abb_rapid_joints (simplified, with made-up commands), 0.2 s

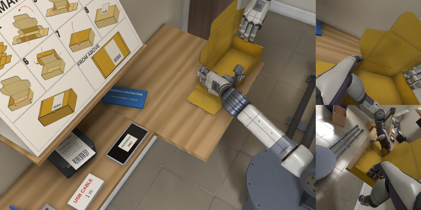R joints 30 47 -40 118 75 -80 -36, 409 -151 904, 0 -10 -99, 6 99 -10, 60, tips 15 9 124, 21 83 126, 4 85 125, -13 85 122, -27 86 110. L joints -13 19 -10 116 58 -44 35, 435 72 873, 4 -91 -41, -99 -9 11, 96, tips 21 29 113, 20 -122 114, 4 -122 115, -13 -120 114, -28 -116 93. Torso joints 737. Base. Camera 177 942 1809, 32 -52 -79, -85 -52 0
T_ROB_R: MoveAbsJ [30.3,46.6,-40.4,118.2,74.8,-79.8,-36.3], v10, fine, tool0;
T_ROB_R: g_MoveTo 60.1;
T_ROB_R: Set_thumb [15.3,8.8,124.0];
T_ROB_R: Set_index [21.1,83.3,125.6];
T_ROB_R: Set_middle [4.1,84.6,125.4];
T_ROB_R: Set_ring [-12.7,84.9,121.6];
T_ROB_R: Set_little [-26.9,86.5,109.7];
T_ROB_L: MoveAbsJ [-12.8,19.4,-10.0,116.0,58.1,-43.5,34.5], v10, fine, tool0;
T_ROB_L: g_MoveTo 96.0;
T_ROB_L: Set_thumb [21.2,29.4,113.1];
T_ROB_L: Set_index [20.1,-122.4,113.6];
T_ROB_L: Set_middle [4.2,-122.3,115.4];
T_ROB_L: Set_ring [-12.8,-120.0,113.9];
T_ROB_L: Set_little [-27.8,-116.0,93.4];
Set_torso [737.3];
Set_base [0.0,0.0,0.0];

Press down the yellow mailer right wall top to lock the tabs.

T_ROB_R: MoveAbsJ [30.2,46.1,-41.8,117.3,72.9,-80.5,-36.2], v40, fine, tool0;
T_ROB_R: g_MoveTo 63.6;
T_ROB_R: Set_thumb [15.4,8.9,124.0];
T_ROB_R: Set_index [20.9,88.5,126.1];
T_ROB_R: Set_middle [4.8,85.8,126.1];
T_ROB_R: Set_ring [-12.6,85.0,121.6];
T_ROB_L: MoveAbsJ [-12.6,19.3,-10.2,115.5,58.4,-43.2,33.8], v20, fine, tool0;
T_ROB_L: Set_thumb [15.3,28.7,113.5];
T_ROB_L: Set_index [20.6,-121.2,114.3];
T_ROB_L: Set_middle [4.3,-121.7,115.0];
T_ROB_L: Set_ring [-12.4,-119.0,114.4];
T_ROB_L: Set_little [-27.6,-115.9,93.5];
Set_torso [736.3];
Set_base [0.0,-0.1,0.0];
